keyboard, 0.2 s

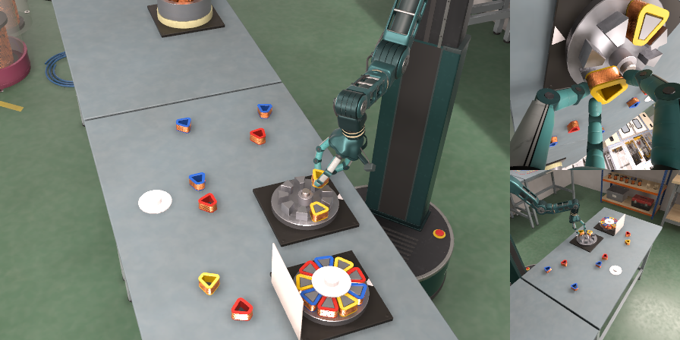R 190 1203 1372, -48 88 2, -86 -47 -20, 36, tips 0 -14 153, 43 25 154, -13 7 153. Base. Camera 1296, 0 66 75, 100 0 0

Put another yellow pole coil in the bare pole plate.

> a2 f4 w14 i1 e7 l2 x15
